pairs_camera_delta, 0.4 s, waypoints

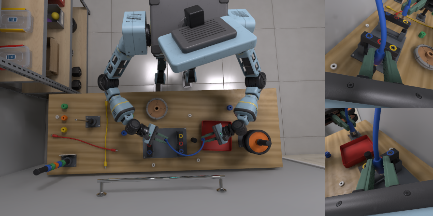R 16 187 1219, 87 39 30, -38 92 -10, 17. L 246 184 1223, -85 36 38, -35 -93 8, 17. Base. Camera 1441, 1 -10 -99

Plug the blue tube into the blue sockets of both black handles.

R: position x=+0 y=+0 z=+0 grip=-17 | L: position x=+0 y=+1 z=+0 grip=-17 | base forward=+39 left=-61 turn_left=-0.1
